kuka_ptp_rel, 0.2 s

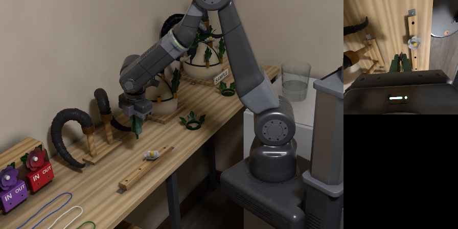R joints -43 29 99 -4 46 -55, 436 243 990, 10 2 -99, -98 -18 -11, 10. Torso joints 492. Base. Camera -695 945 1796, 69 -52 -50, -64 -77 -8

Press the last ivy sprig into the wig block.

PTP_REL {A1 6.12, A2 -0.22, A3 -1.47, A4 0.91, A5 1.33, A6 -6.80}
GRIP(8.9)
